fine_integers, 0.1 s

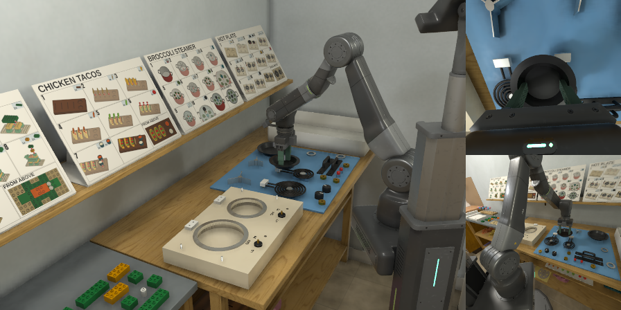R 439 331 97, 1 0 -100, 86 -51 0, 65. Base. Camera -1192 588 830, 92 -3 -39, -4 -100 -3
43942,33068,9748,27254,15582,78,6536,0,0,0

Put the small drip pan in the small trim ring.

38649,36139,10378,27295,15605,16,7141,1,-4,1
